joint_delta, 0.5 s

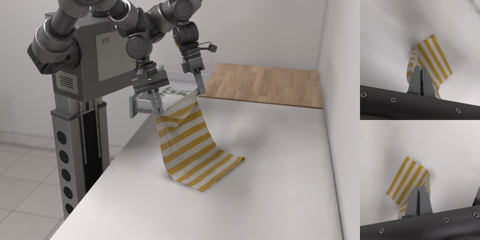R joints 135 12 -117 138 -59 0 76, 426 -126 1068, 37 0 -93, -66 -70 -26, 3. L joints 131 12 -112 137 -64 1 76, 428 116 1068, 37 0 -93, 66 -71 26, 2. Torso joints 732. Base. Camera 1222 -1091 1596, -54 73 -41, 80 60 1

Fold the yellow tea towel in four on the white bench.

R437500480488535533483501 L433505487489527533482498 T501 B500500500
